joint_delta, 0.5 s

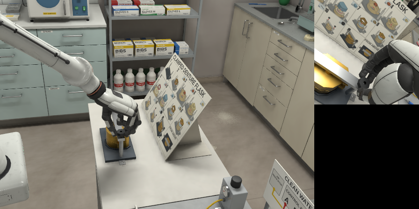R joints 3 -10 139 -15 17 10, 519 -10 130, 0 -1 -100, 99 -12 0, 21, tips 21 46 176, 34 89 178, 9 87 178, -15 61 79, -31 59 72. Torso joints 522. Base. Camera 225 -909 824, 37 77 -52, 91 -40 6

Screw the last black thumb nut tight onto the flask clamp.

R431505493145608966485t502513496i498492498m500490496r500500500l501499501 B500500500
